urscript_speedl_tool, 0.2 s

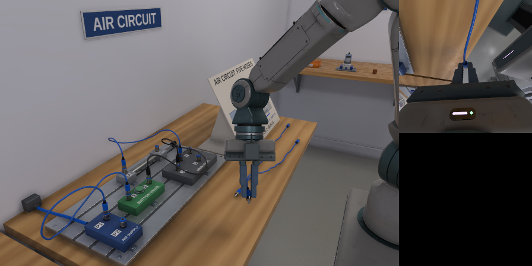R 113 414 593, -1 92 -40, 100 1 -1, 11. Base. Camera 516, 0 41 91, 100 0 0

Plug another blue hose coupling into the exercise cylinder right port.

speedl(in_tool([0.029, -0.070, -0.094, -0.19, 0.44, -0.48]), a=5)
rq_move(254)
set_base([0.000, 0.000, 0.00])
